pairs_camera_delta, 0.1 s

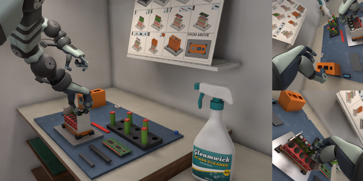R -184 71 782, 8 96 29, 78 -23 58, 13, tips 12 26 105, 20 51 105, 6 52 105, -8 36 47. L -251 -81 983, 3 96 28, -98 -2 17, 31, tips 12 -9 91, 13 -70 92, 5 -37 62, -8 -34 55. Base. Camera 378, -2 -96 -28

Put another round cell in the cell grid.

R: position x=+0 y=-1 z=-1 rotation rx=+0.0 ry=+0.0 rz=+0.0 grip=+1 thumb thumb_x=+0 thumb_y=-1 thumb_z=+0 index index_x=+0 index_y=+0 index_z=+0 middle middle_x=+0 middle_y=+1 middle_z=+0 ring ring_x=+0 ring_y=+0 ring_z=+0 | L: position x=+0 y=+0 z=-1 grip=+1 thumb thumb_x=+0 thumb_y=+0 thumb_z=+0 index index_x=+0 index_y=+0 index_z=+0 middle middle_x=+0 middle_y=+0 middle_z=+0 ring ring_x=+0 ring_y=+0 ring_z=+0 | base forward=+0 left=+0 turn_left=+0.0
